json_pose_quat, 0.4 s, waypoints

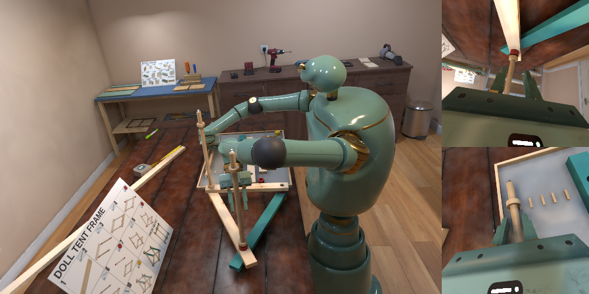R 619 -384 26, -1 -71 -71, -100 1 0, 27. L 422 314 159, -12 71 -70, -98 -18 -1, 34. Base. Camera 320 1083 825, 15 -87 -48, -99 -11 -12
{"right": {"position": [0.619, -0.384, 0.026], "rotation": [0.271, 0.651, -0.656, 0.269], "gripper": 0.027}, "left": {"position": [0.422, 0.314, 0.159], "rotation": [0.251, -0.709, 0.589, 0.296], "gripper": 0.034}, "base": [0.000, 0.000, 0.000]}

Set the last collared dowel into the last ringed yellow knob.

{"right": {"position": [0.619, -0.384, 0.025], "gripper": 0.000}, "left": {"rotation": [0.252, -0.709, 0.589, 0.296]}}
